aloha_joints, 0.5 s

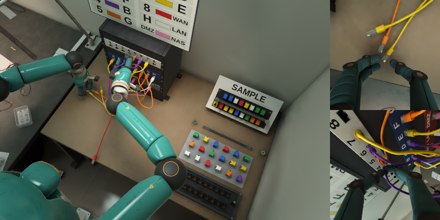R joints 87 44 -77 95 10 -44 -60, 669 7 299, 88 41 -25, -43 44 -79, 13, tips 0 -9 145, 12 9 144, -12 33 147. L joints 75 36 -67 54 78 -81 48, 586 203 27, -1 1 -100, -96 -27 1, 21, tips 0 19 145, 12 -19 146, -12 -18 147. Torso joints 481. Base. Camera 160 -395 1171, 40 17 -90, 46 -89 3
[1.315, 0.622, -1.170, 0.938, 1.360, -1.405, 0.838, 0.17, 0.000, 0.019, 0.145, 0.012, -0.019, 0.146, -0.012, -0.018, 0.147, 1.516, 0.770, -1.337, 1.662, 0.179, -0.763, -1.041, 0.10, 0.000, -0.009, 0.145, 0.012, 0.009, 0.144, -0.012, 0.033, 0.147, 0.481, 0.000, 0.000, 0.000]

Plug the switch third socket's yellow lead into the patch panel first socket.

[1.301, 0.605, -1.172, 0.913, 1.350, -1.385, 0.826, 0.11, 0.000, 0.015, 0.144, 0.012, -0.016, 0.145, -0.012, -0.014, 0.145, 1.522, 0.788, -1.335, 1.669, 0.190, -0.757, -1.047, 0.00, 0.000, 0.006, 0.138, 0.012, -0.012, 0.133, -0.012, 0.033, 0.147, 0.481, 0.000, 0.000, 0.000]
